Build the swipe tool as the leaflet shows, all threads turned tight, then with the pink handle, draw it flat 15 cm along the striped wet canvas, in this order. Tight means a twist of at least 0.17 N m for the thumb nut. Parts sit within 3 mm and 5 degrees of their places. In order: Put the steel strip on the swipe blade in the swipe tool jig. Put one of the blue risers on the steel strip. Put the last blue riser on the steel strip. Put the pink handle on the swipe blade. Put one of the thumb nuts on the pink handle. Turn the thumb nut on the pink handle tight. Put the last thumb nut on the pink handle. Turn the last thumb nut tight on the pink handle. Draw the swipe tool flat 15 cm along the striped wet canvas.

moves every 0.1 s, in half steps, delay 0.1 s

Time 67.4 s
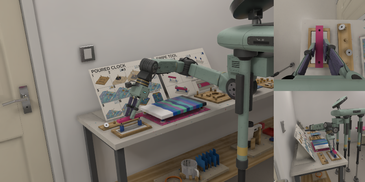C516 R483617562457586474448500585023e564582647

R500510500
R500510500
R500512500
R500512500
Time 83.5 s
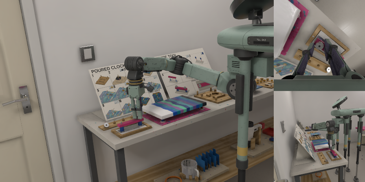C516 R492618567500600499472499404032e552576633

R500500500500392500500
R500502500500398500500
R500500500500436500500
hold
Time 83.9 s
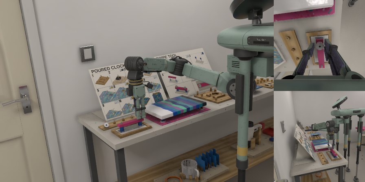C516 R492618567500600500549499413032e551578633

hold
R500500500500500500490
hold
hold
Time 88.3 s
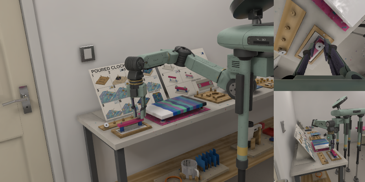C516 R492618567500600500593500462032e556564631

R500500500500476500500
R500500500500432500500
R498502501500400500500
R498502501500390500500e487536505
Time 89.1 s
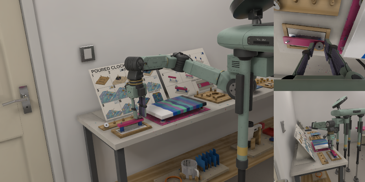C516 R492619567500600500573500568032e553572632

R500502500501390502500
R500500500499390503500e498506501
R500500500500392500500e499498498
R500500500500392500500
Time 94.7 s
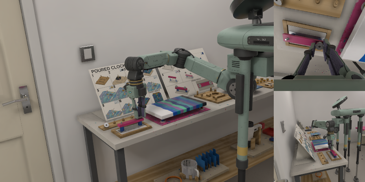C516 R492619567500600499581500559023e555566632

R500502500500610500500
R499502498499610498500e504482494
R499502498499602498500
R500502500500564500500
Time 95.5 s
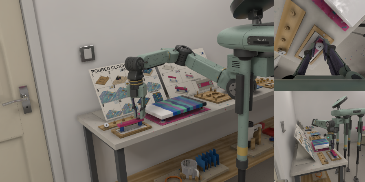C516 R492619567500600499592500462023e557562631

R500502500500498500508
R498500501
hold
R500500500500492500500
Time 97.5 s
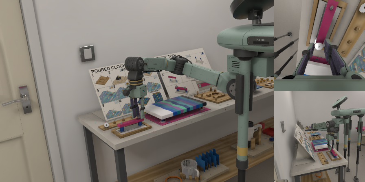C516 R492619567500600500420500561032e552576633

R500500500500390500500e498508501
R500502500500390500500e502492499
R500498500500390500500
R500498500500390500500
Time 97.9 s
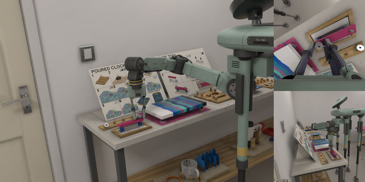C516 R492619567500600500401500483032e552576633

R500502500500388500500e502494499
R500502500500390500500
R500498500501392502500
R500500500498388501500e501500502
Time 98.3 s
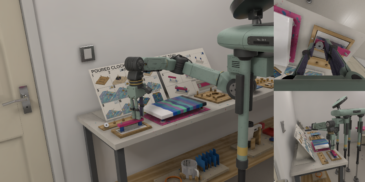C516 R492619567500600500444500417032e552575633

R500500500500388500500e504488500
R500498500500390500500
R500500500500390500500
R500502500500398500500
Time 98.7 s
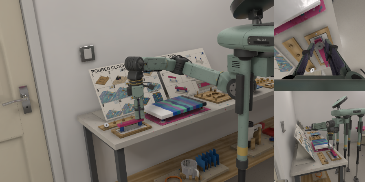C516 R492618567500600499524499403032e552576633

R500500500500436500500
hold
R500500500
R500500500500500500490
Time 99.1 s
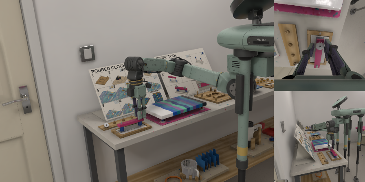C516 R492619567501600500559499419032e551579633

hold
R500500500
hold
R500500500500500500496
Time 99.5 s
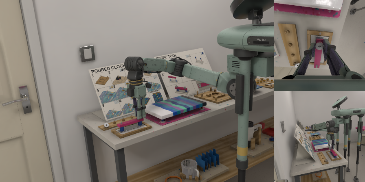C516 R492619567501600500559499419024e551579633

hold
hold
hold
R500500500500546500500
R500500500500592500500
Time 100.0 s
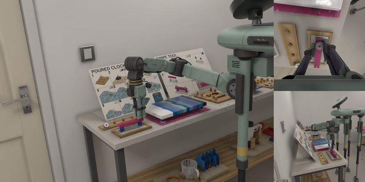C516 R492619567501600500557499418023e551579633

R500500500500610500500
R500500500500610500500
R500500500500610500500
R500500500500608500500
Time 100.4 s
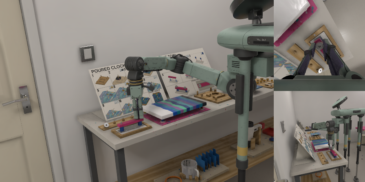C516 R492619567500600499480499402023e552575633

R500500500502612499500
R500500500500612500500
R500500500500612500500
R500500500499610498500
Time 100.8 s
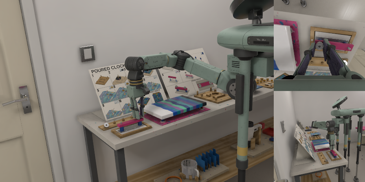C516 R492619567500600500415500448023e554569632

R500500500499610498500e501494497
R500500500500612500500
R500502500500610500500e500500500
R500500500500608500500e496506500
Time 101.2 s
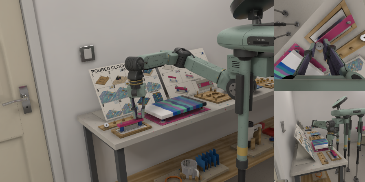C516 R492619567500600500404500528023e555566632

R500500500499610498500
R500502500499610498500e497502499
R500502500500610500500e497502499
R500500500500610500500e496508500
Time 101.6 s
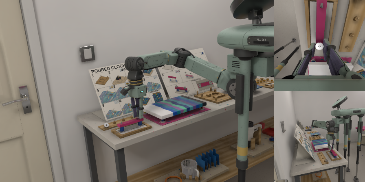C516 R492619567500600499453501589023e555566632

R500502500500612500500e498504501
R500502500500612500500
R500502500499612498500e499500498
R500502500499608498500e497506499
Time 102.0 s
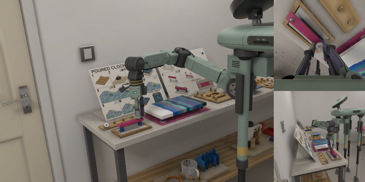C516 R492619567500600500534500594023e555565632

R500502500499610498500e496508500
R500502500502612499500e498504501
R500502500502610499500
R500502500500608500500e497502499
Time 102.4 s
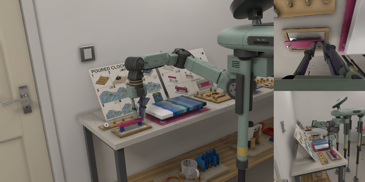C516 R492619567500600500592500539023e555566632

R500502500500610500500e498504501
R500502500499604498500
R500502500500566500500
R500502500500524500500
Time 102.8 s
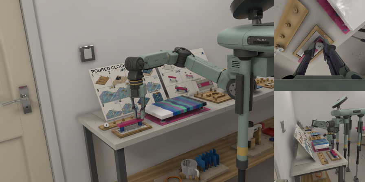C516 R492619567500600500594500465023e556565631

hold
hold
R499500498500498500510
R499500498500498500508
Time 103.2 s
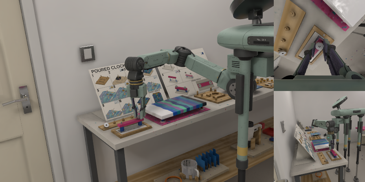C516 R492619567500600500592500461023e556564631

hold
R500500500
R500500500500492500500
R500500500500454500500
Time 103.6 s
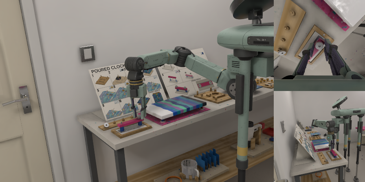C516 R492619567500600500593500462032e556564631

R500500500500414500500
R500500500500394500500
R500500500500392500500e490534506
R498500501500390500500
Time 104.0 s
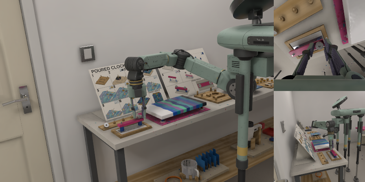C516 R492619567500600500597500523032e554568632

R500502500500388500500
R500500500500392500500
R500500500498390501500
R501500502500392500500
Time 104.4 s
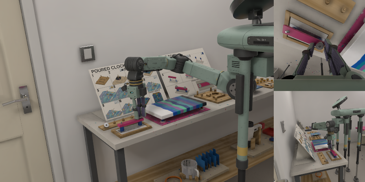C516 R492619567500600500549500587032e552574632

R500500500501390502500e500500500
R500500500501388502500
R500500500500388500500
R500502500500390500500e502494499
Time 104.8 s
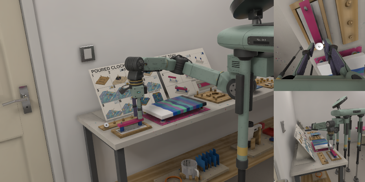C516 R492619567500600500469500595032e552576633

R500502500500392500500
R500498500500390500500
R500500500498388501500e500498500
R500500500500388500500e504486500
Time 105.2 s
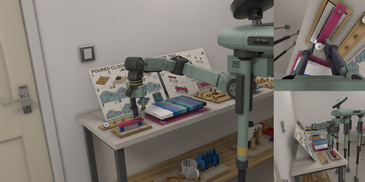C516 R492619567500600500410500543032e551577633

R500500500500388500500
R500500500500390500500e498508501
R500502500500392500500e504492500
R500500500500392500500
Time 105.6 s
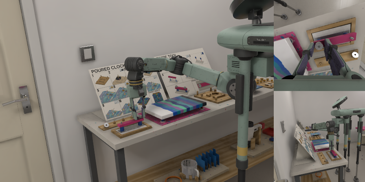C516 R492619567500600500407500462032e552576633

R500498500500390500500
R500500500498388501500e503496503
R500500500500390500500
R500500500501392502500
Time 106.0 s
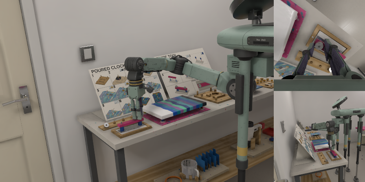C516 R492619567500600499464500407032e552576633

R500502500500392500500
R501500502500390500500
R500498500500398500500
R500500500500436500500
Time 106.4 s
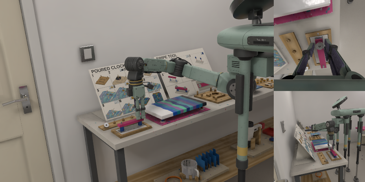C516 R492619567500600500543499410032e551579633

hold
hold
R500500500500500500469
hold
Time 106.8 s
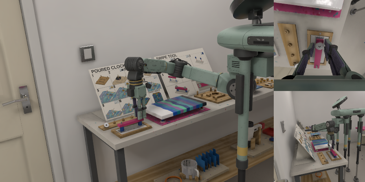C516 R492619567501600500560499420032e550581633

hold
hold
hold
hold
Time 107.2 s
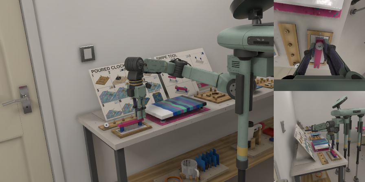C516 R492619567501600500560499420024e550581633

hold
hold
hold
hold
